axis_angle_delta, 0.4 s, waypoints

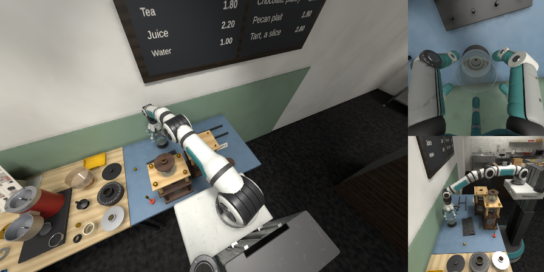R 767 194 130, 0 0 -100, 88 48 0, 106, tips 0 -61 147, 58 -19 147, 36 49 147, -36 50 147, -58 -19 147. Base. Head -25 52. Camera 13 157 972, 56 -26 -79, -42 -91 0

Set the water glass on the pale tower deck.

position: 0.0 0.1 -2.5; rotation: 0.17 -0.98 -0.05 0.1; gripper: 10.7; thumb: 0.0 0.1 0.0; index: -0.1 0.0 0.0; middle: 0.0 0.0 0.0; ring: 0.0 0.0 0.0; little: 0.0 0.0 0.0
base: 0.0 0.0 0.0
